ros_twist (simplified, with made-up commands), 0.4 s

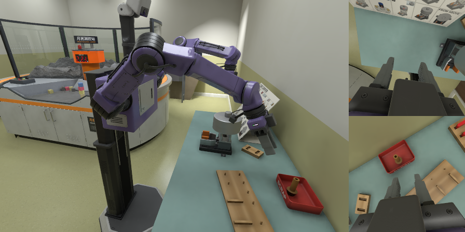R 674 -233 186, 50 -18 -85, -34 -94 0, 34. L 540 281 251, 0 0 -100, 0 -100 0, 56. Base. Camera 466 -782 507, -22 89 -40, 97 24 2

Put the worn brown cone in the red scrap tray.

finished: true
